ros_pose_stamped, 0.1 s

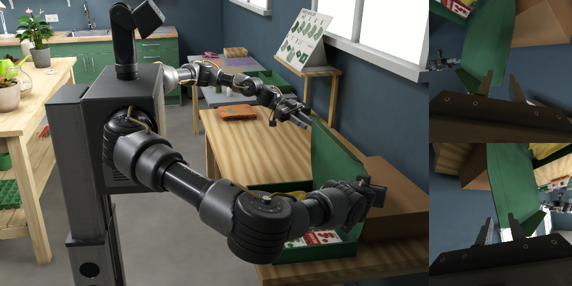R 680 -194 1094, 50 80 -32, -85 52 -3, 33. L 651 278 1093, 60 -73 -33, 78 62 3, 32. Base. Camera 222 -1112 1658, 5 91 -41, 100 -7 -2
right_pose: {position: {x: 0.6798, y: -0.1936, z: 1.0938}, orientation: {x: -0.405, y: 0.706, z: 0.274, w: 0.513}}
right_gripper: {position: 0.0329}
left_pose: {position: {x: 0.6513, y: 0.2780, z: 1.0929}, orientation: {x: 0.362, y: 0.729, z: -0.240, w: 0.529}}
left_gripper: {position: 0.0322}
base: {forward: 0.0000, left: 0.0000, turn_left: 0.000}

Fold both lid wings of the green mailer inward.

right_pose: {position: {x: 0.6870, y: -0.1826, z: 1.0936}, orientation: {x: -0.405, y: 0.706, z: 0.273, w: 0.513}}
left_pose: {position: {x: 0.6585, y: 0.2680, z: 1.0927}, orientation: {x: 0.362, y: 0.729, z: -0.240, w: 0.529}}
base: {forward: 0.0000, left: 0.0000, turn_left: -0.001}
